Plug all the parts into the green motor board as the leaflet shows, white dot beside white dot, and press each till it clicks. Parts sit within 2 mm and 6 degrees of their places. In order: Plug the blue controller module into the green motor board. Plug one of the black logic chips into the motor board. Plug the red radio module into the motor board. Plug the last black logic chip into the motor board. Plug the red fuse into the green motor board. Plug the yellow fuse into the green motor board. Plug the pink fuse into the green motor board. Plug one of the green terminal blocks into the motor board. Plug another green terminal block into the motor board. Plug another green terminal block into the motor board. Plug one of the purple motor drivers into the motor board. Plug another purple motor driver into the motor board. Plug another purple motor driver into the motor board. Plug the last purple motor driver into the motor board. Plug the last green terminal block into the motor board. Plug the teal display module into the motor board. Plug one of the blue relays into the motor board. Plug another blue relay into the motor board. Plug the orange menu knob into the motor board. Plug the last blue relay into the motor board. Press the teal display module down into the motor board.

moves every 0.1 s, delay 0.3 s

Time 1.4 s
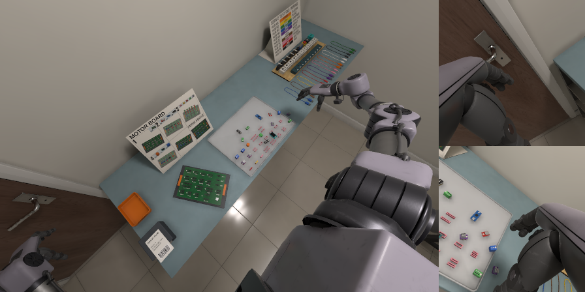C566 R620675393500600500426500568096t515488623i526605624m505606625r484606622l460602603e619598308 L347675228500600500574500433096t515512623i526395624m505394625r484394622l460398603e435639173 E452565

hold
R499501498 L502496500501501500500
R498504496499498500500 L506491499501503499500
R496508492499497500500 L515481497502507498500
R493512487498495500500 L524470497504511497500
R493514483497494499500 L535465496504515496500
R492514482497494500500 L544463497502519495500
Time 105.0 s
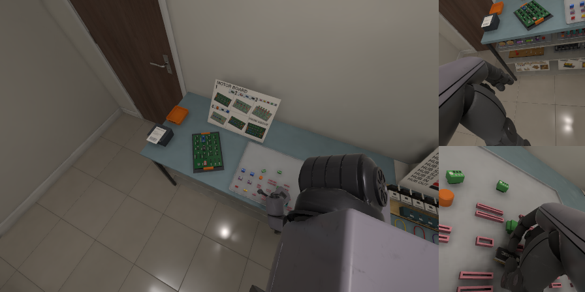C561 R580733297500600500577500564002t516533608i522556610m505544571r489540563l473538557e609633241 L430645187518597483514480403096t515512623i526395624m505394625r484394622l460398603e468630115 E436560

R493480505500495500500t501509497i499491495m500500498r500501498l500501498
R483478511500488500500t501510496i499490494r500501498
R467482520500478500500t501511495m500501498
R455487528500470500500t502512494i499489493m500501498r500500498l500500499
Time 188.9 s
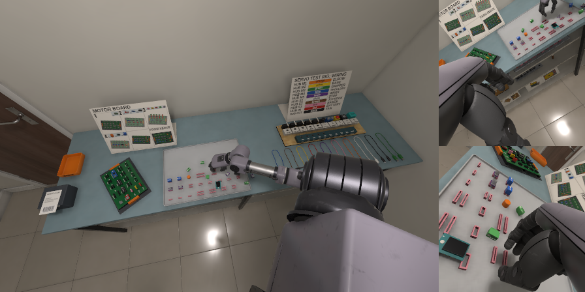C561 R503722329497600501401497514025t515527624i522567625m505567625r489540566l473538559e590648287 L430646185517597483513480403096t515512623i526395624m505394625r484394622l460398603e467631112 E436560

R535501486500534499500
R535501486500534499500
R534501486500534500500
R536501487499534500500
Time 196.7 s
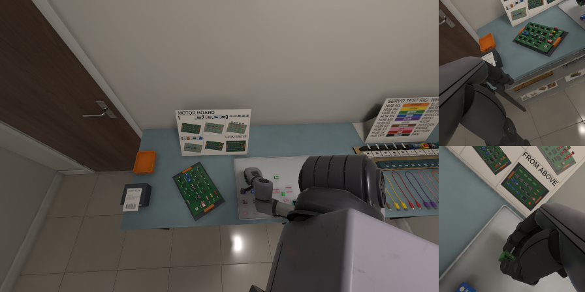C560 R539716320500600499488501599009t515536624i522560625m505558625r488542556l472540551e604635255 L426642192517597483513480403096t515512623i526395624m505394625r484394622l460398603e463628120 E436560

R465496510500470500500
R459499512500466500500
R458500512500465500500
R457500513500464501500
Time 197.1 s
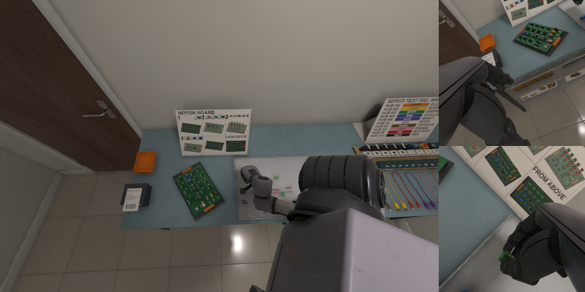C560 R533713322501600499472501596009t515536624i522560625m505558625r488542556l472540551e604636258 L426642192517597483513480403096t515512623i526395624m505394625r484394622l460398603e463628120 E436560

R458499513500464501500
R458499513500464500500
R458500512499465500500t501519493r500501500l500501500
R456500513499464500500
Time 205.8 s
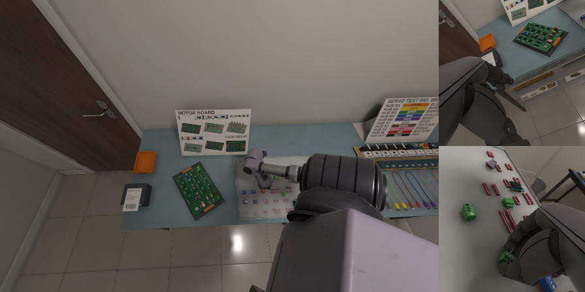C560 R563728320500600501565500424013t515533625i522562625m505561626r489540566l473538559e597638294 L426642192517597483513480403096t515512623i526395624m505394625r484394622l460398603e463628120 E436560

R500501500t502519493i499492497m500492495r500500497l500500497
Rt503523491i499489496m500489495
R500500500m500489495r500500497
R500497500i499489496r500500497l500500498
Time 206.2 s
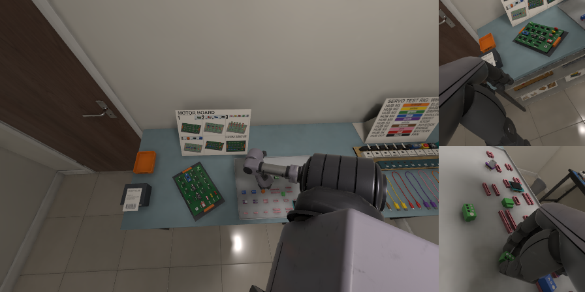C560 R563728320500600501565500424011t515534625i522560626m505559626r489540566l473538559e597638294 L426642192517597483513480403096t515512623i526395624m505394625r484394622l460398603e463628120 E436560

R500493500t502521492l500500498
R500487500r500500497l500500498
R500483500r500501497l500501498
R500482500
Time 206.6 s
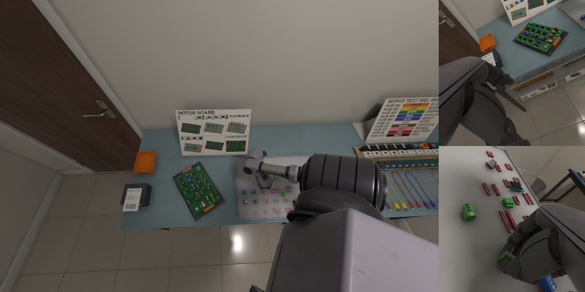C560 R563728320500600501565500424009t515536624i522560625m505559625r489540562l473538556e597638294 L426642192517597483513480403096t515512623i526395624m505394625r484394622l460398603e463628120 E436560

R499481500r500501498l500501498
R491480501499505500500
R480479503499511500500r500501498l500501498
R463483506500521500500
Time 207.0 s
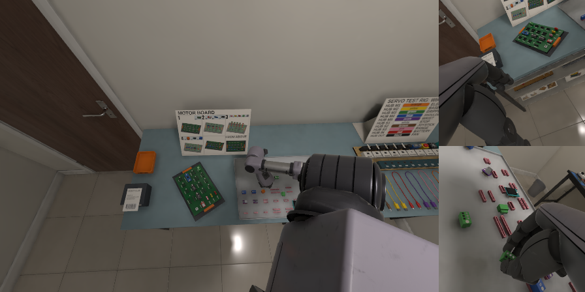C560 R563721320500600501565501424009t515536624i522560625m505559625r488541558l473538553e601634298 L426642192517597483513480403096t515512623i526395624m505394625r484394622l460398603e463628120 E436560

R448488507500529500500
R440494508499534500500
R436498508499536501500
R436500508500536501500
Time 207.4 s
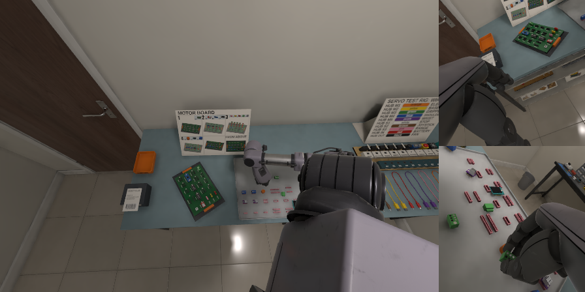C560 R555713321500600501552501414009t515536624i522560625m505559625r488542556l472539551e601630306 L426642192517597483513480403096t515512623i526395624m505394625r484394622l460398603e463628120 E436560

R438501508500535501500
R438501508500535501500
R438500508500535500500
R436500508500536500500
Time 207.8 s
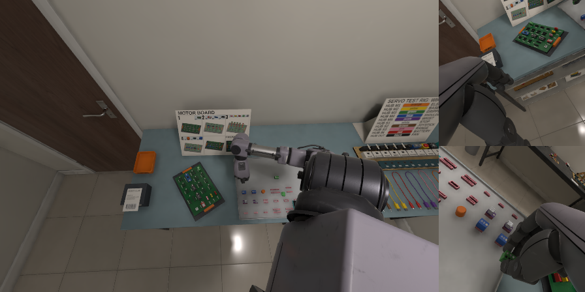C560 R529712325501600500503500400009t515536624i522560625m505559625r488542556l472540551e588636310 L426642192517597482513480403096t515512623i526395624m505394625r484394622l460398603e463628120 E436560

R436501508501536501500
R439504507501534501500
R443508507501532501500
R454513505501526501500
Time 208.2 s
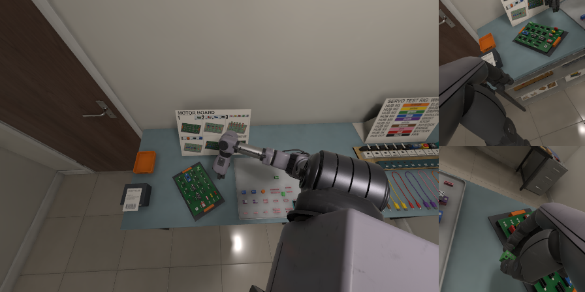C560 R503712328502600499453500412009t515536624i522560625m505559625r488542556l472540551e574643309 L426642192517597482513480403096t515512623i526395624m505394625r484394622l460398603e463628120 E436560

R471515503501517501500
R487510502501508500500
hold
R500501500
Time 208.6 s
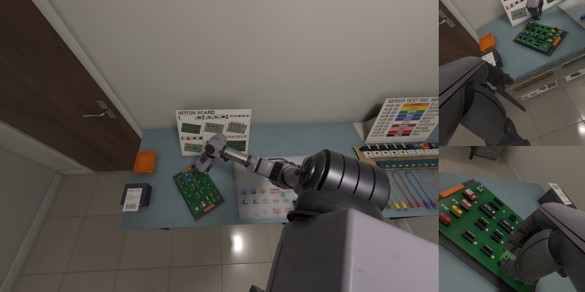C560 R479715331501600499419500441009t515536624i522560625m505559625r488542556l472540551e560649302 L426642192517597482513480403096t515512623i526395624m505394625r484394622l460398603e463628120 E436560

R501501499501500501500
hold
hold
R500506501498497501500t503524490i499487495m500487494r500501500l500501500
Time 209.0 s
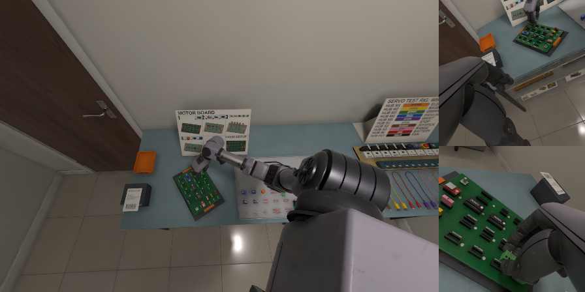C560 R476717332501600499415500447009t515536624i522560625m505559625r488542556l472540551e556650300 L426642192517597483513480403096t515512623i526395624m505394625r484394622l460398603e463628120 E436560

R500511501497494502500t504529487i499484494m500485493
R500511501498496502500m500485492
R500509500t504530486
R500508499m500485492
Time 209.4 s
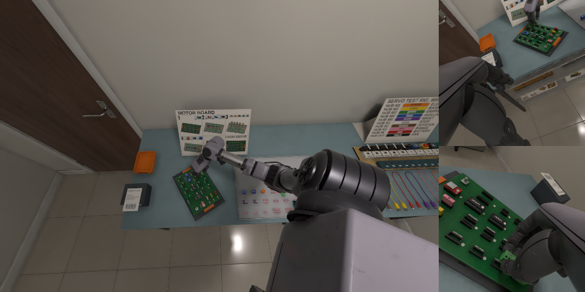C560 R476718332500600499416499445008t515536624i522560625m505559625r488542556l472540551e556650301 L426642192517597483513480403096t515512623i526395624m505394625r484394622l460398603e463628120 E436560

R500507500
R500507500
R500508500
R500509500
